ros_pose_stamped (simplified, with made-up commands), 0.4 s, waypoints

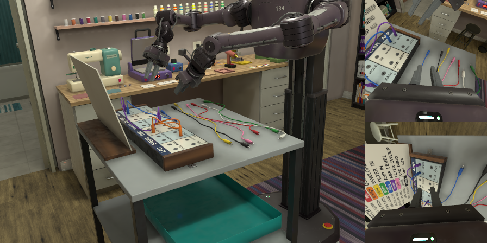R 548 -328 177, 56 15 -81, -83 2 -56, 22. L 491 -194 130, 7 -71 -70, -99 -14 4, 22. Base. Camera 1323 942 491, -56 -76 -33, -79 61 -6
right_pose: {position: {x: 0.5476, y: -0.3283, z: 0.1767}, orientation: {x: -0.683, y: 0.664, z: -0.154, w: 0.263}}
right_gripper: {position: 0.0215}
left_pose: {position: {x: 0.4909, y: -0.1941, z: 0.1297}, orientation: {x: 0.701, y: -0.598, z: 0.282, w: 0.268}}
left_gripper: {position: 0.0223}
base: {forward: 0.0000, left: 0.0000, turn_left: 0.000}

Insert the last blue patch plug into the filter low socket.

right_pose: {position: {x: 0.5156, y: -0.3573, z: 0.1914}, orientation: {x: -0.910, y: 0.302, z: -0.187, w: 0.215}}
left_pose: {position: {x: 0.4968, y: -0.2612, z: 0.0674}, orientation: {x: 0.672, y: -0.619, z: 0.296, w: 0.278}}
